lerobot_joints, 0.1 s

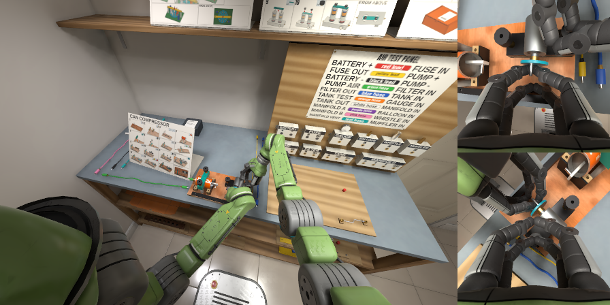R joints -14 28 34 34 155 137 104, 526 30 90, -32 37 -87, 73 68 2, 0, tips 18 -6 146, 18 7 146, -18 6 144, -18 -4 143. L joints -31 -28 49 82 7 -102 146, 473 78 50, 49 19 -85, -2 -97 -24, 0, tips 18 2 146, 18 -7 145, -18 -5 146, -18 5 146. Torso joints 787. Base. Camera 98 18 773, 66 15 -74, 23 -97 0
{"right_j1.pos": -14.1, "right_j2.pos": 27.5, "right_j3.pos": 33.7, "right_j4.pos": 33.9, "right_j5.pos": 155.5, "right_j6.pos": 137.4, "right_j7.pos": 104.4, "right_grip.pos": 0, "right_thumb_x.pos": 18.0, "right_thumb_y.pos": -5.7, "right_thumb_z.pos": 146.1, "right_index_x.pos": 18.4, "right_index_y.pos": 7.3, "right_index_z.pos": 146.3, "right_middle_x.pos": -18.4, "right_middle_y.pos": 6.3, "right_middle_z.pos": 144.5, "right_ring_x.pos": -18.4, "right_ring_y.pos": -4.0, "right_ring_z.pos": 143.3, "left_j1.pos": -31.5, "left_j2.pos": -27.5, "left_j3.pos": 49.4, "left_j4.pos": 82.5, "left_j5.pos": 6.7, "left_j6.pos": -101.9, "left_j7.pos": 146.1, "left_grip.pos": 0, "left_thumb_x.pos": 17.6, "left_thumb_y.pos": 2.0, "left_thumb_z.pos": 145.6, "left_index_x.pos": 18.4, "left_index_y.pos": -7.3, "left_index_z.pos": 145.1, "left_middle_x.pos": -18.4, "left_middle_y.pos": -4.7, "left_middle_z.pos": 146.0, "left_ring_x.pos": -18.4, "left_ring_y.pos": 4.7, "left_ring_z.pos": 146.0, "t1.pos": 786.5, "forward.pos": 0.0, "left.pos": 0.0, "turn_left.pos": 0.0}

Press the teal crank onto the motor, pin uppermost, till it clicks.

{"right_j1.pos": -14.0, "right_j2.pos": 28.8, "right_j3.pos": 30.4, "right_j4.pos": 32.7, "right_j5.pos": 157.2, "right_j6.pos": 134.9, "right_j7.pos": 105.1, "right_grip.pos": 0, "right_thumb_x.pos": 18.0, "right_thumb_y.pos": -3.4, "right_thumb_z.pos": 145.1, "right_index_x.pos": 18.4, "right_index_y.pos": 4.1, "right_index_z.pos": 144.4, "right_middle_x.pos": -18.4, "right_middle_y.pos": 3.8, "right_middle_z.pos": 144.5, "right_ring_x.pos": -18.4, "right_ring_y.pos": -3.0, "right_ring_z.pos": 144.4, "left_j1.pos": -31.9, "left_j2.pos": -28.1, "left_j3.pos": 49.7, "left_j4.pos": 83.0, "left_j5.pos": 6.8, "left_j6.pos": -101.7, "left_j7.pos": 146.2, "left_grip.pos": 0, "left_thumb_x.pos": 18.6, "left_thumb_y.pos": -22.6, "left_thumb_z.pos": 129.4, "left_index_x.pos": 18.4, "left_index_y.pos": 28.7, "left_index_z.pos": 121.3, "left_middle_x.pos": -18.4, "left_middle_y.pos": 31.4, "left_middle_z.pos": 119.6, "left_ring_x.pos": -18.4, "left_ring_y.pos": -31.4, "left_ring_z.pos": 119.6, "t1.pos": 785.2, "forward.pos": 0.0, "left.pos": 0.0, "turn_left.pos": 0.0}
